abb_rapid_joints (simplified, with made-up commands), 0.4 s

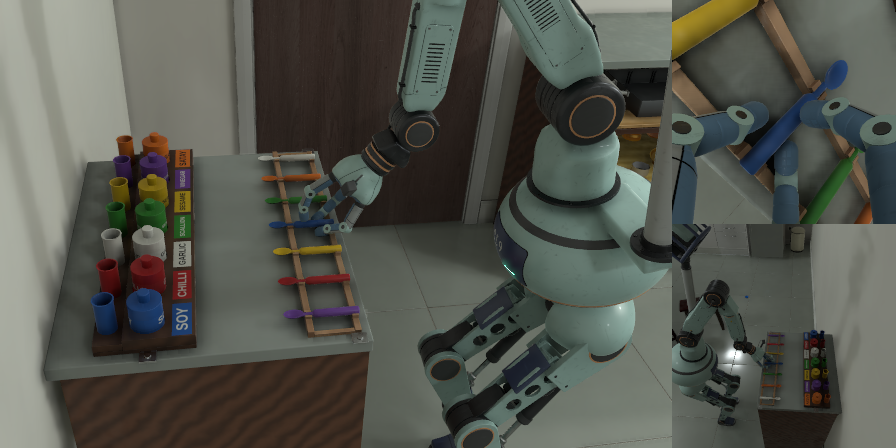R joints 4 20 145 -3 -36 61, 415 -24 21, 66 -2 -75, 36 -87 33, 26, tips 0 -21 146, 19 11 147, -17 12 146. Torso joints 224. Base. Camera 613 1049 776, -18 -80 -57, -98 19 4
MoveAbsJ [3.8,20.3,145.2,-3.3,-36.4,61.3], v10, fine, tool0;
g_MoveTo 26.1;
Set_thumb [0.0,-20.9,146.1];
Set_index [18.7,10.7,146.5];
Set_middle [-16.9,11.9,146.2];
Set_torso [223.7];
Set_base [0.0,0.0,0.0];

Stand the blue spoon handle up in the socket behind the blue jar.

MoveAbsJ [3.9,20.7,145.1,-3.4,-36.6,61.3], v10, fine, tool0;
g_MoveTo 16.6;
Set_thumb [0.0,-14.2,146.1];
Set_index [17.7,10.4,146.0];
Set_middle [-11.9,6.5,146.3];
